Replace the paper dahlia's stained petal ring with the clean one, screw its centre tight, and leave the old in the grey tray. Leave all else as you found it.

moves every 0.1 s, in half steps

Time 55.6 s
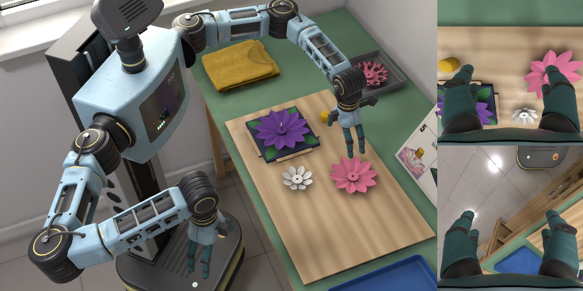C549 R466762402500600500544500590112t519434631i519566631m481566631r481434631e394719379 L563790500503600502532501405112t518566631i519433631m481434631r481566631e521728565

L513502362495498504500
L509500392496498502500
L505500429
L504500465
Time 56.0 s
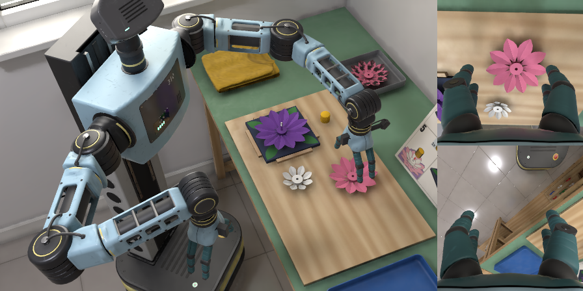C549 R466762401500600500544500590112t519434631i519566631m481566631r481434631e394719379 L565790480500600501533501406112t518566631i519433631m481434631r481566631e521729543

L501500488497500499500
hold
hold
hold
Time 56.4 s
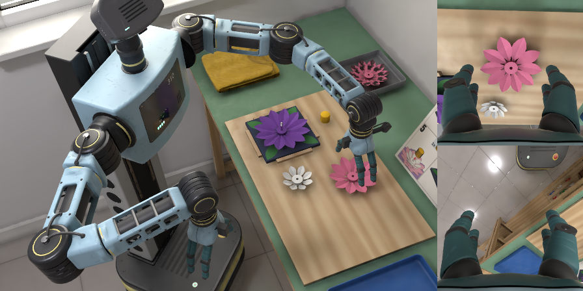C549 R466762402500600500544500590112t519434631i519566631m481566631r481434631e394719379 L565791478500600500533500406112t518566631i519433631m481434631r481566631e521729541

hold
hold
L501500506
hold
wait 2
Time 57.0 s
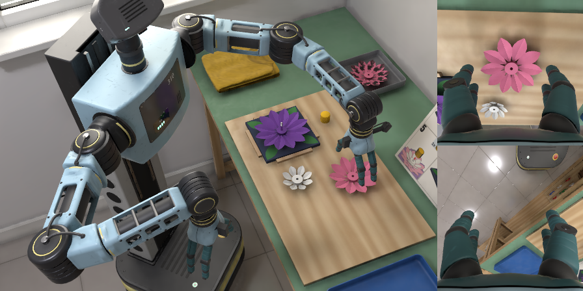C549 R466762402500600500544500590112t519434631i519566631m481566631r481434631e394719379 L566791479500600500533500406112t518566631i519433631m481434631r481566631e521729542

hold
L496514502
L493530499500502500500
L493546499
L496554500
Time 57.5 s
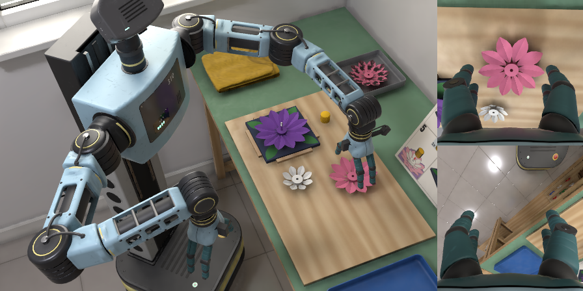C549 R466762402500600500544500590112t519434631i519566631m481566631r481434631e394719379 L565795479500600500532500405112t518566631i519433631m481434631r481566631e521731541

L496554502
L496546502
L496530502
L499514503
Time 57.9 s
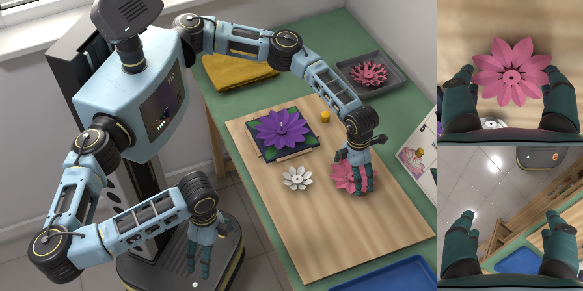C549 R466762402500600500544500590112t519434631i519566631m481566631r481434631e394719379 L565803478500600500532500405112t518566631i519433631m481434631r481566631e520734540

hold
hold
hold
Lt500489500i500512500m500511500r500489500
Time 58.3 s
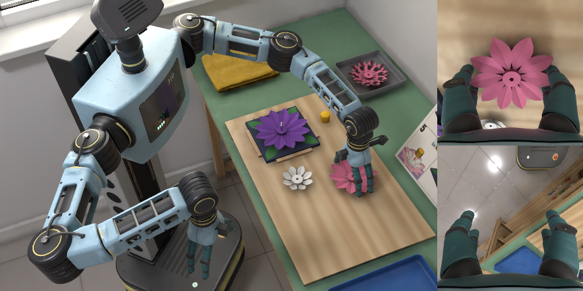C549 R466762402500600500544500590112t519434631i519566631m481566631r481434631e394719379 L565803478500600500532500405112t518565631i519434631m481434631r481566631e520735540

Lt500497501i500506502m500505502r500494502
Lt500498500i500503500m500503500r500496500
Lt500497499i500504499m500503499r500496499
Lt500497499i500503499m500502499r500496499
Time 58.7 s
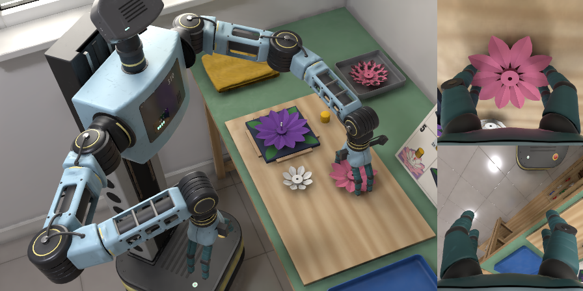C549 R466762402500600500544500590112t519434631i519566631m481566631r481434631e394719379 L565803478500600500532500405104t519560631i519440631m481439631r481560631e520735540

Lt500497499i500504499m500503499r500495500
Lt500496500i500505500m500505500
Lt500498501i500504501m500502501
Lt500495501i500509502m500508502r500490502
Lt500491502i500515503m500513503r500484503
Lt500489502i500517503m500516503r500482503
